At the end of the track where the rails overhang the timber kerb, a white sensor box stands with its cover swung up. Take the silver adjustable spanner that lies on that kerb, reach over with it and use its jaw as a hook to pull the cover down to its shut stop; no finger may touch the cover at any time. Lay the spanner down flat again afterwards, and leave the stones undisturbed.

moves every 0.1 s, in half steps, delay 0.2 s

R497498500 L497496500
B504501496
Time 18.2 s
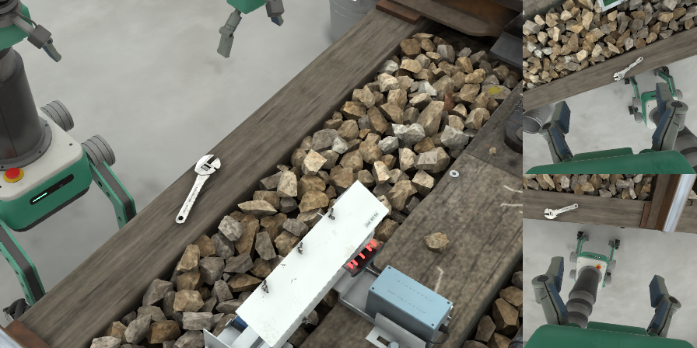C548 R400699484500600500429500430116e338586483 L494714529500600500429500430116e451599571

B514502488
B522503481
R502500496 B519503484
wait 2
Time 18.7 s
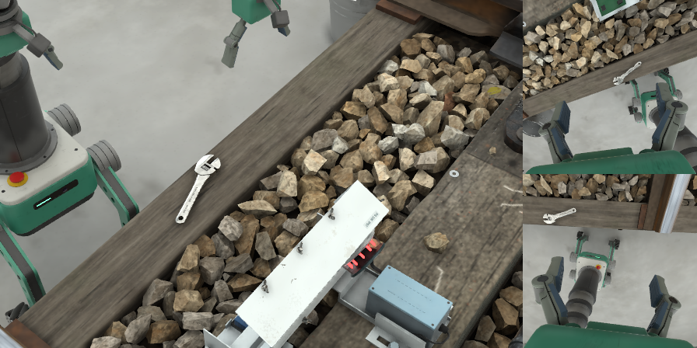C548 R403700477499600500426500433116e340586479 L499715518499600500426500433116e457599562

hold
L497496500
hold
hold
hold
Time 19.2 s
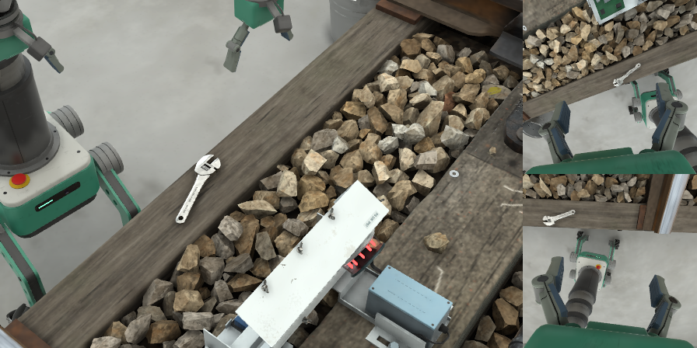C548 R403699477500600500426500433116e340586479 L498714518500600500426500433116e457599562

hold
hold
R497500500 L497498500
R497508500e503514495 L497506500e503514497
R497520500e502526496 L497518500e503528497
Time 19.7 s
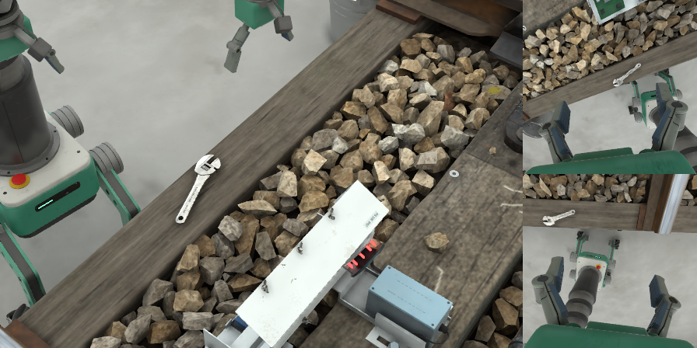C548 R402699478500600500426500433116e340586479 L498714518500600500426500433116e457599562

R498532501e502538496 L498532501e503540497
R498542501e506544498 L498542501e503546495
R497548500e510548497 L498548501e505550493
R497546500e507546496 L497544500e505550493
R496540501e505544496 L497540500e503546497
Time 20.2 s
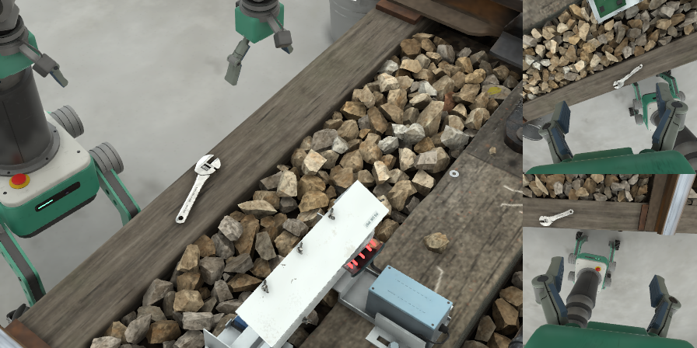C548 R403709477500600500426500433116e341596479 L498725519500600500426500433116e457609562

R497534503e502542496 L497534500e502544499
R498534501e502542496 L497534503e502544499
R497538500e502544496 L498534501e500544497
R497542500e505546496 L497540500e502546496
R497538500e502544496 L497538500e503546497
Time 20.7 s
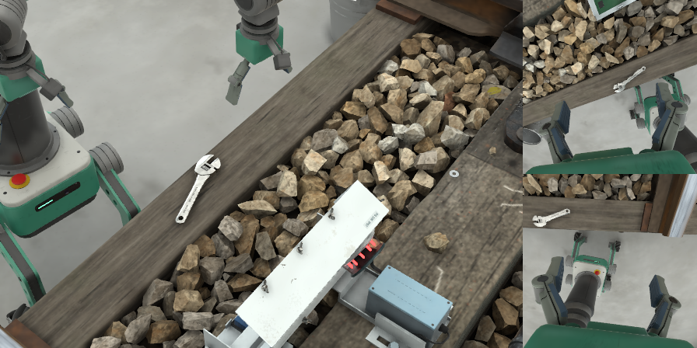C548 R402721478500600500426500433116e341607479 L498736519500600500426500433116e457620562

R497538500e502544496 L497538500e503546497
R498536501e502544496 L498534501e502544499
R498538501e503544497 L498536501e503544497
R497536500e502542496 L497536500e503544497
R497530500e497540497 L497528500e500540500
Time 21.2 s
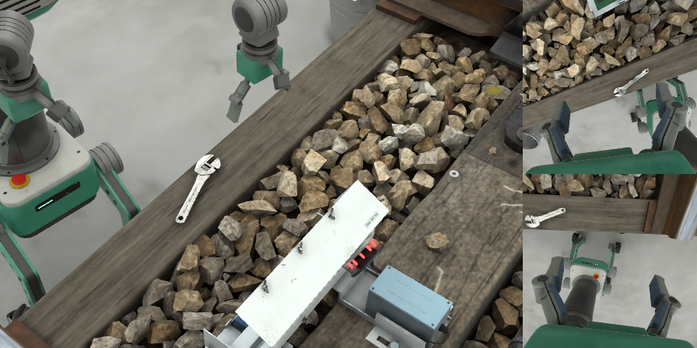C548 R402732478500600500426500433116e341618479 L498747519500600500426500433116e457632562

R497516500e495532497 L497516500e498530501
hold
hold
hold
hold
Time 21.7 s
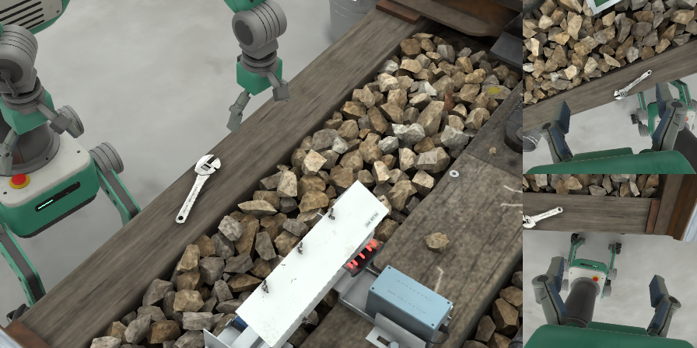C548 R402736478500600500426500433116e340624479 L498752518500600500426500433116e457637562

hold
L498496501500466500500
L498496501500432500500
L497496500500410500500
L497498500500398500500
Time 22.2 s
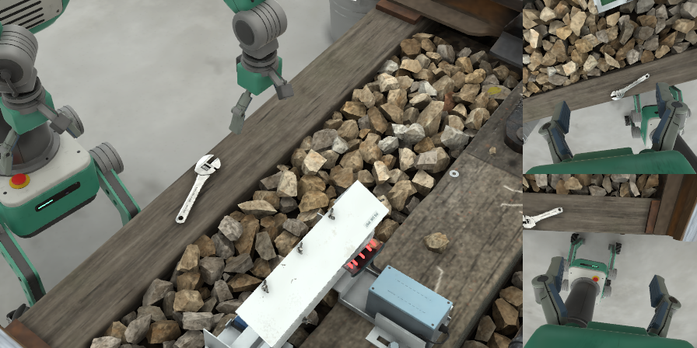C548 R402737478500600500426500433116e340624479 L498752519499600500444500417116e454637560

L498498501502392499500
L496500501502398499500
L476514502500426500500
R498498501 L452534508500456500500
L435552512500468500500
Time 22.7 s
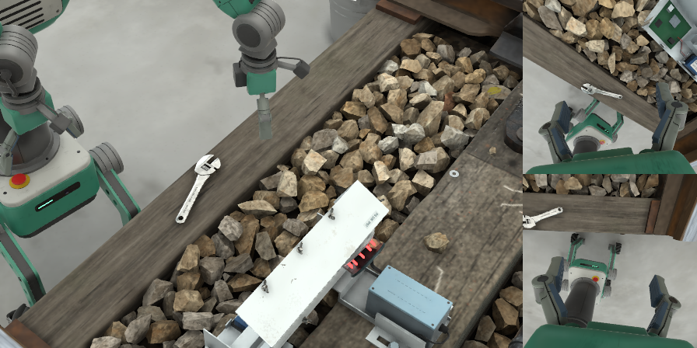C548 R402737477500600500426500433116e340624479 L496753519500600500530500405116e444639550

L425564513500466500496
L422574512500464500500e487526472
L423578514500466500473e500530474
L428580513500466500500e507538471
L434582511500466500460
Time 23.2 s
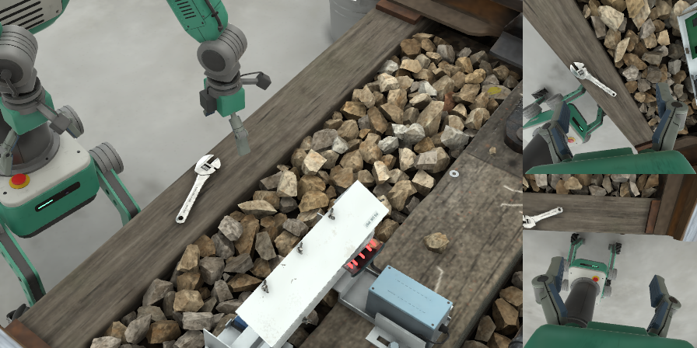C548 R402737478500600500426500433116e340624479 L477772521500600500560500420114e440644543

L441588510500464500470
L451590509500464500485
L464582506500468500500
L477568503500472500500
L488550502497478500500
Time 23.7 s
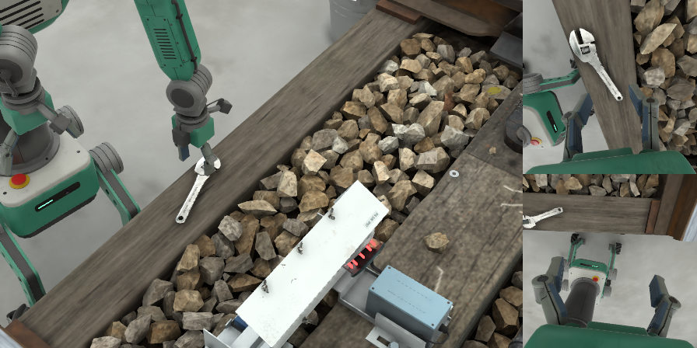C548 R402737478500600500426500433116e340624479 L463796523500600501582501443059e444660534

L496534501497486500500
L498514501500494500500
L498502501500498500500
hold
hold
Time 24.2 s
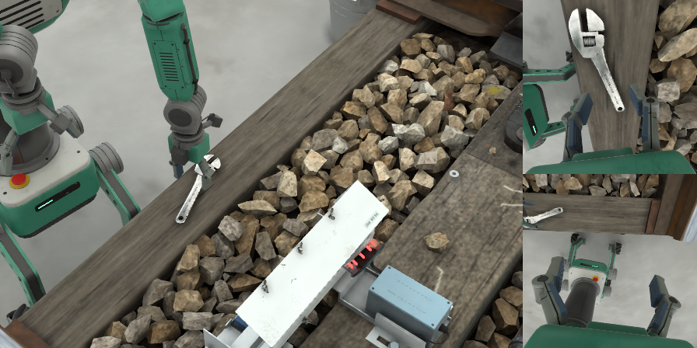C548 R402737478500600500426500433116e340624479 L461805524500600500589500454059e448667533

hold
hold
L498494501
hold
hold
hold
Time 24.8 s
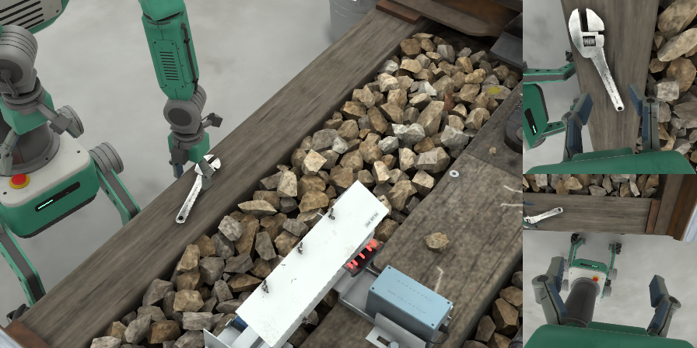C548 R402737478500600500426500433116e340624479 L461804524500600500589500454059e449667533

L500510510500494500496
L501522517500488500491
L502534522500482500500
L501542520500478500487
L501540514500482500500
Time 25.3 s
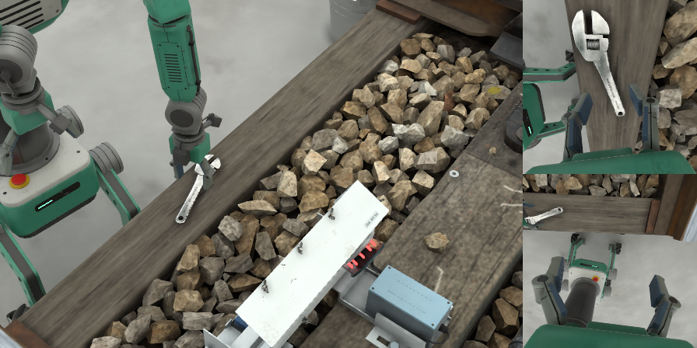C548 R402737478500600500426500433116e340624479 L461809527500600500592500461051e454671534

L502534509
L501524504
L498514501
L498506501
L498500501
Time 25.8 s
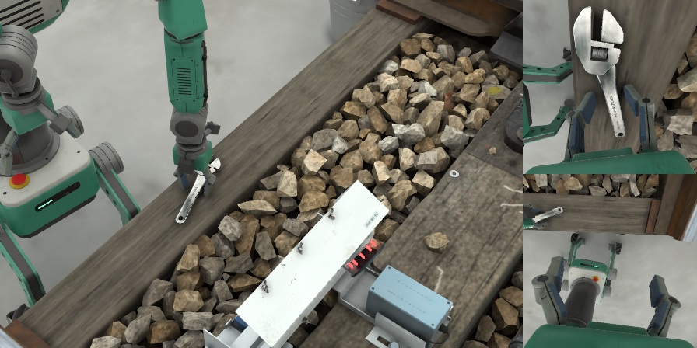C548 R402737478500600500426500433116e340624479 L462818529499600500595501469046e460679535

hold
L500498500500500500460
L500498500500500500460
L498498501500500500460
L498498501500500500460
L498498501500500500478
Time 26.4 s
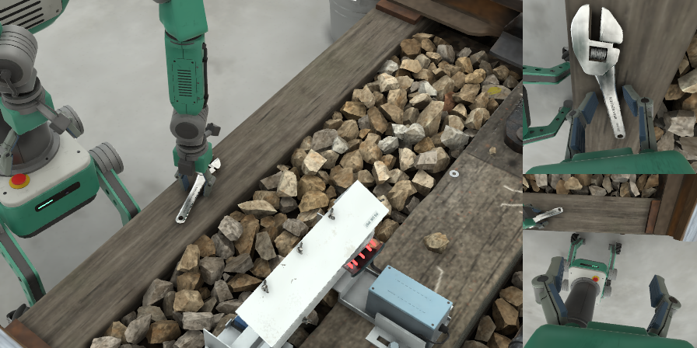C548 R402737478500600500426500433116e340624479 L462818529500600500595500468022e460680535

hold
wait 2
L500472500494502499500
L502446499490504500500
L508426494480510501500
L511414488470516501500
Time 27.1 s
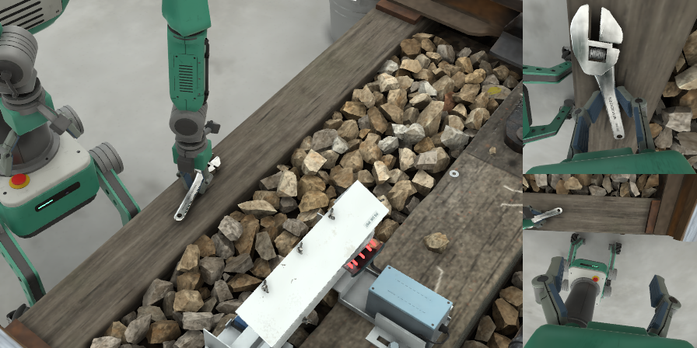C548 R402737477500600500426500433116e340624479 L462813528500600496594499467022e464675540

L516410482466516502500
L521410478467516501500
L525412474467516501500
L530412470467516501500
L533414468467516501500
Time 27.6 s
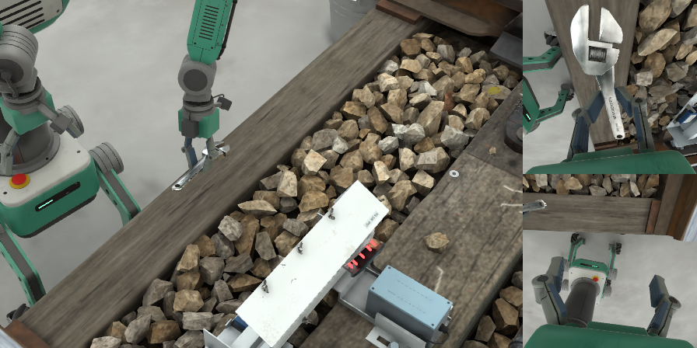C548 R402737478500600500426500433116e340624479 L467790523497594467589487455022e484661572

L536414465467516501500
R497498500 L539416463467518501500
L542418460466518500500
L544422459464516501500
L545424458466516502500
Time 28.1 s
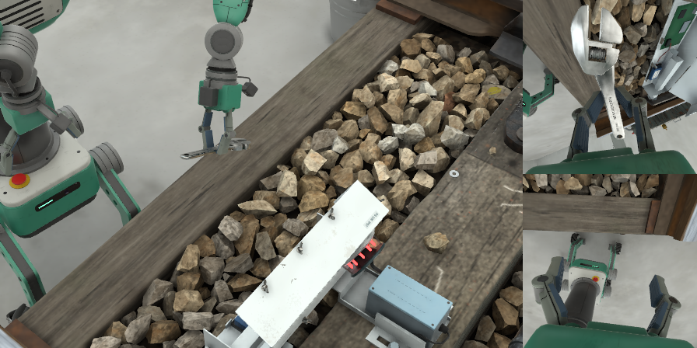C548 R402737478500600500426500433116e340624478 L478768514489580441581472448022e490659598

L545430458467516501500
L547434456467516501500
L547438456464516501500
L547442456464516501500
L548448458467516501500
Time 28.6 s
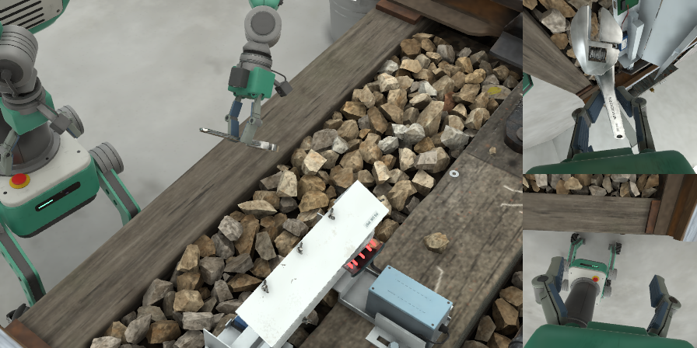C548 R402737478500600500426500433116e340624478 L492750502477557421572456447022e496670613

L547452459467516501500
L544460459464514501500
L544468462464514501500
L542476463466516502500
L538482464467516501500
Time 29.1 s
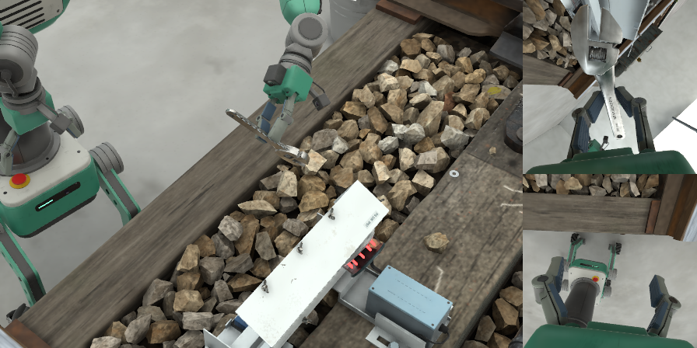C548 R402737478500600500426500433116e340624478 L505740491464530412565440453022e500688612

L535490466472512500500e501562448
L530496473480508501500
L516498484490504500500
hold
hold
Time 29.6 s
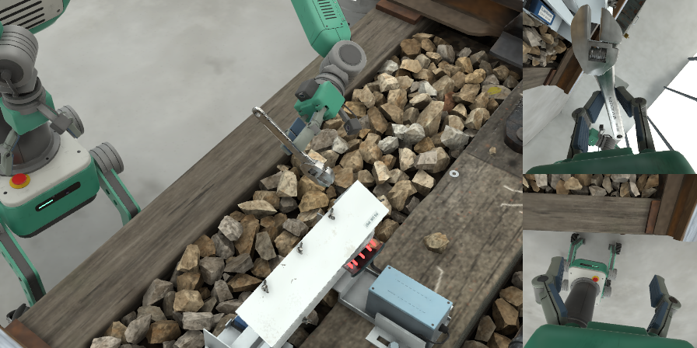C548 R403737478500600500426500433116e340624478 L515739483454511412560431460022e500700600

hold
hold
hold
L496494501
hold
L496494501
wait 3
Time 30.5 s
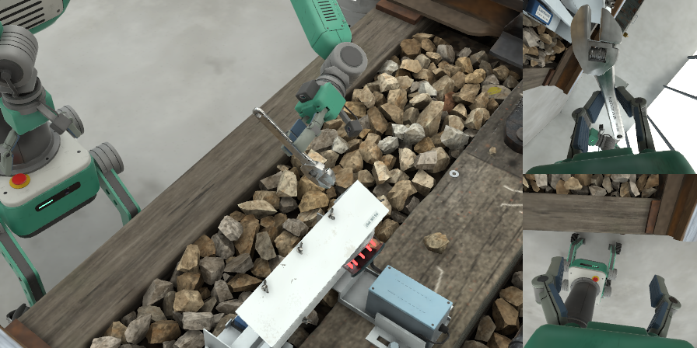C548 R402737478500600500426500433116e340624478 L514738483454511412560431460022e500700600

L505500493497500500500
L514506486
L522512482
L526510484
L525510487
L524510488
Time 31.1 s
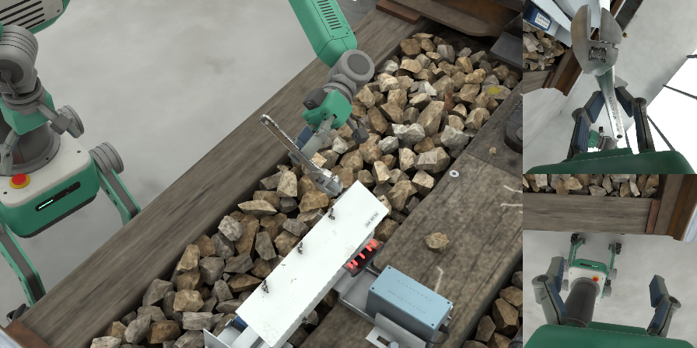C548 R402737478500600500426500433116e340624478 L519741480454510412560431461022e499703593

L515508493
L502506499
L488506507496500495500
L479510515492500491500
L472518523490500488500
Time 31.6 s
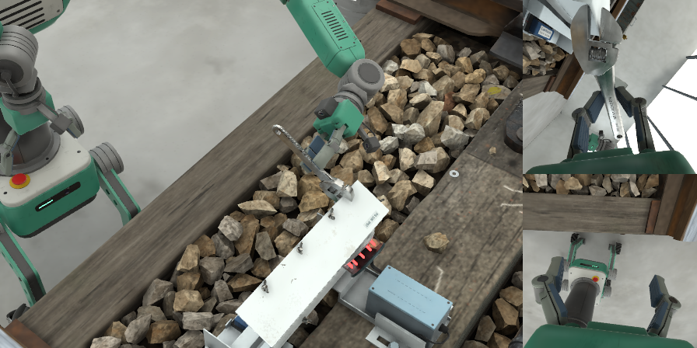C548 R402737478500600500426500433116e340624478 L522745479454510412559429462022e498707589

L466524528486502483500
L461530535483504480500
L456536538481506477500
L453542544480508475500
L448548548480508475500
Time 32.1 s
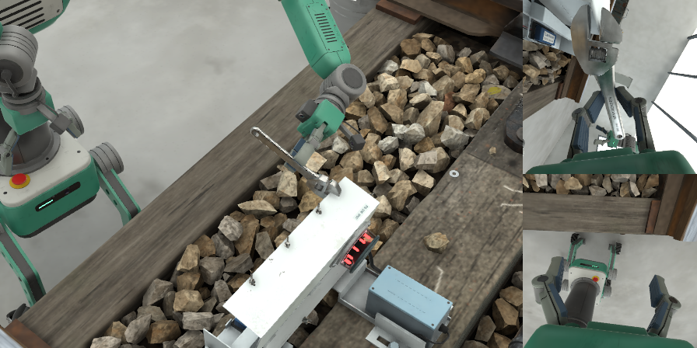C548 R402737478500600500426500433116e340624478 L513752487454504411543414473022e500712601

L452558545480508475500
L455566540478508474500
L461574535480510472500
L466576531481510474500
L470576527484508477500
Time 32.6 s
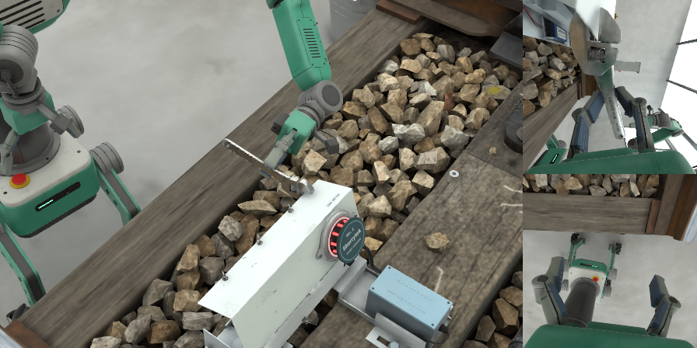C548 R403737478500600500426500433116e340624478 L501770498448500415519402489022e498723607

L477574522486504480500
L483562514493502488500
L486552509
L490542503
L496538501497500497500
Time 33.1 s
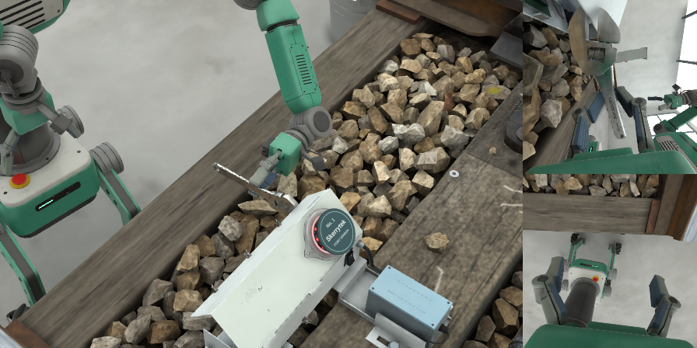C548 R403737478500600500426500433116e340624478 L496790503444500417506400497022e494734603

L499530498
L499524498
L491512505
L483496511499498498500e501506520
L483480514507492502500
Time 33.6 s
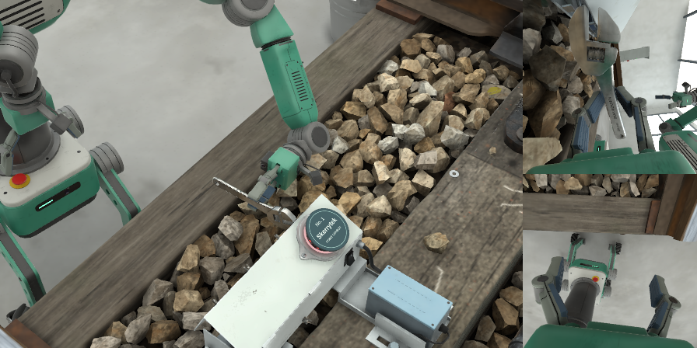C548 R403737478500600500426500433116e340624478 L495800503444500417506400497022e490741599

L485476513517488504500
L486472511521484506500
L486478511519486505500
L491484508513492503500
hold
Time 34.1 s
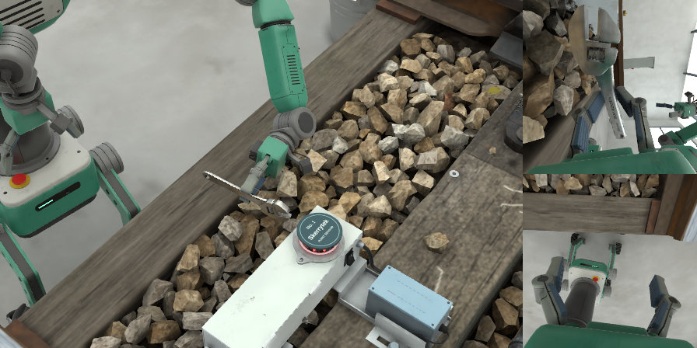C548 R402737478500600500426500433116e340624478 L491795506454509412511402485022e494733613

hold
hold
hold
L494490505507492502500
L489484512517484504500
L483478517524480507500
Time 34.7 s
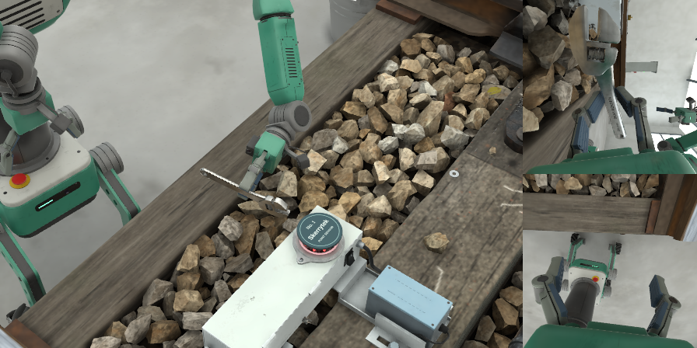C548 R402737478500600500426500433116e340624478 L490795506455511411512402482022e495731615

L480476517526480507500
L477476516528478508500
L476480517528478508500
L476482517528478508500
L476484517528478508500
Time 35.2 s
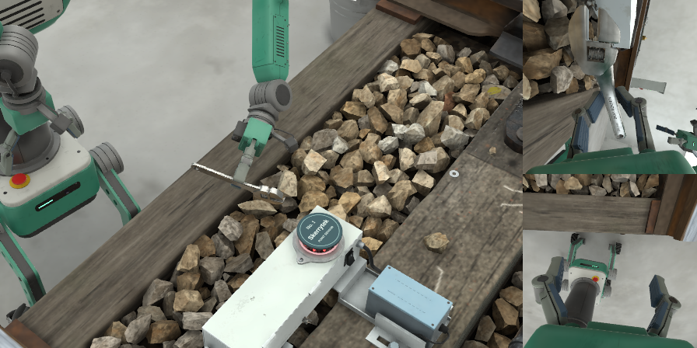C548 R402737478500600500426500433116e340624478 L486790510472530409524410463022e496722628

L476486517528478508500
L476490517529478507500
L476492517529478507500
L476494517528478508500
L476498517528478508500
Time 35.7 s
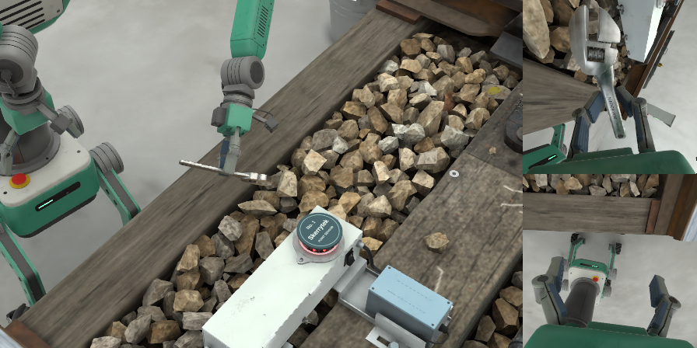C548 R402737478500600500426500433116e340624478 L480788514486550415540424449022e494720635

L476500517529478507500
L476500517529478507500
L476502517528478508500
L476506515528478508500
L476510515529478507500
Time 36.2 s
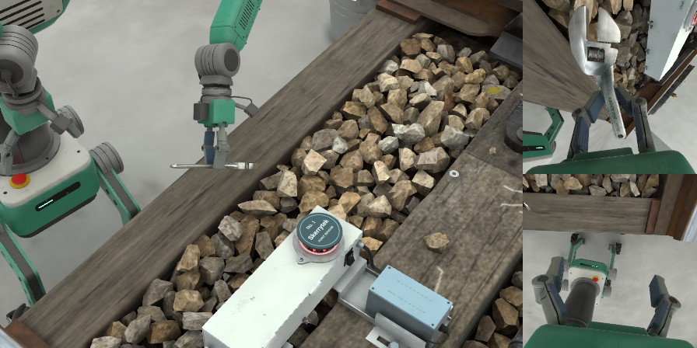C548 R402737478500600500426500433116e340624478 L473788520499573431559445441022e495721633

L479512515529478507500
L479514515529476507500
L480518514529476507500
L480520514529478507500
L483522514528478508500
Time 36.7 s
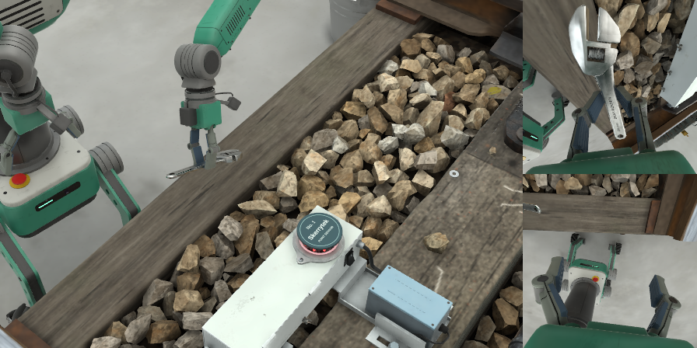C548 R402737478500600500426500433116e340624478 L467793524505589454576466444022e496723623

L485526513528478508500
L486530511529478507500
L486532509529478507500
L488534507529476507500e490528454
L491538508528478508500
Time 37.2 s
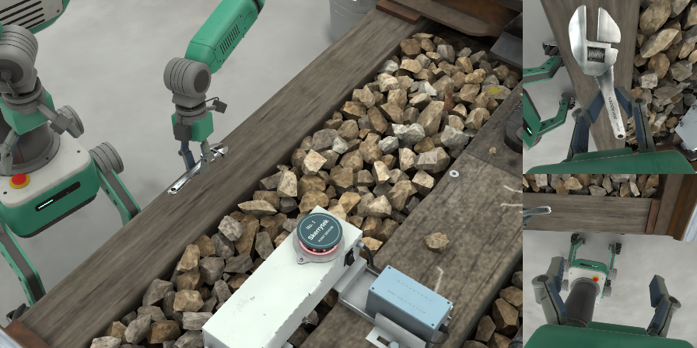C548 R402737478500600500426500433116e340624478 L463801527504598480588487455022e496727610

L492546506521484506500
L494552505513490503500
L494542502
L497526500
L498514501
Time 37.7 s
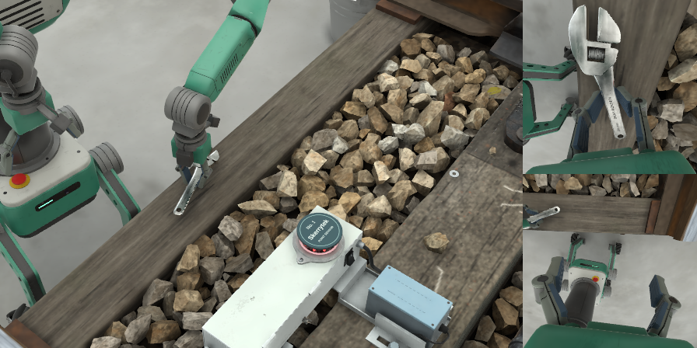C548 R402737478500600500426500433116e340624478 L461815528500600500595500468022e494734602

L500508500
hold
hold
hold
hold
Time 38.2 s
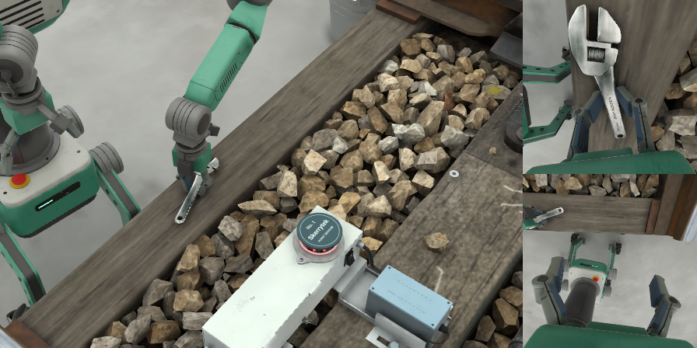C548 R402737478500600500426500433116e340624478 L461818528500600499595500468022e493735601

L498496501502498499500
L498496501502498499527
hold
hold
hold
hold
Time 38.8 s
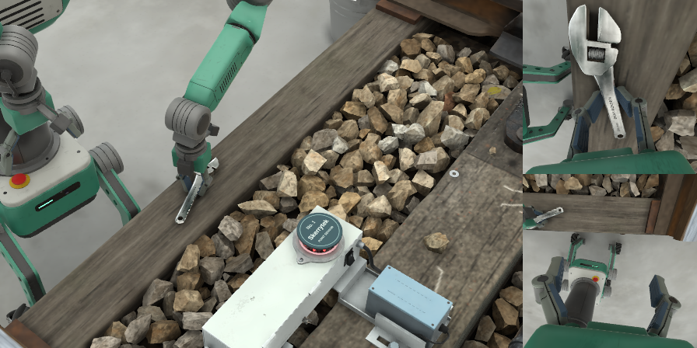C548 R402737478500600500426500433116e340624478 L461818528500600500595500469035e493735601

hold
L500494500
L498476501
L497454503500500500518
L494428505e510476510
L489408506500500500540e513468513
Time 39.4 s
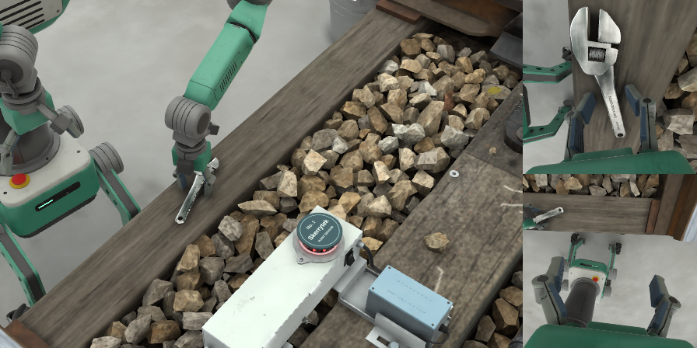C548 R402737478500600500426500433116e340624478 L461815528500600500595500469049e494733602

L483402511500500500540e513462510
L477404516501500502540e512462508
L478420518501500502540e508470506
L480440517503500500527e507480505
L486466509
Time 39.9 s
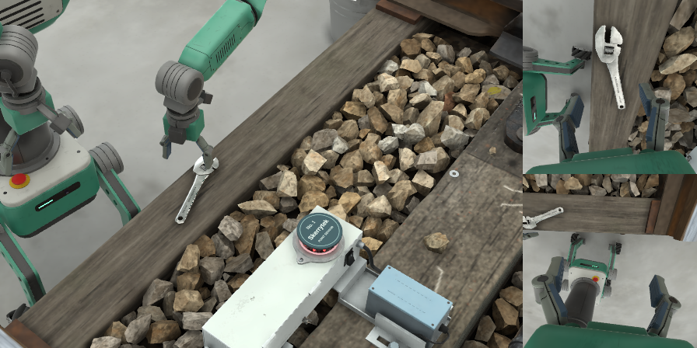C548 R402737478500600500426500433116e340624478 L458792531500600499595500469089e497724605

hold
L497496500500500500500
hold
hold
hold
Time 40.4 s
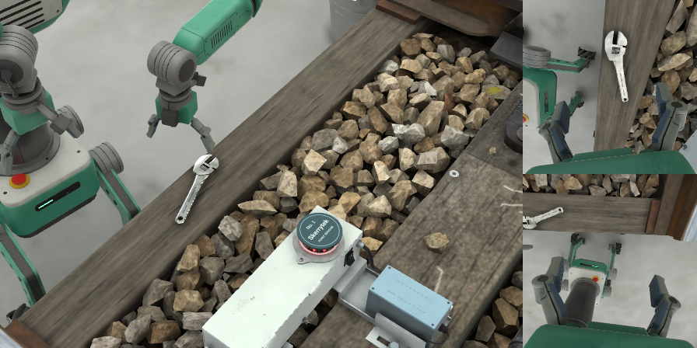C548 R402737478500600500426500433116e340624478 L456786533500600500595500469116e498722605

hold
hold
L500498500
hold
L500498500
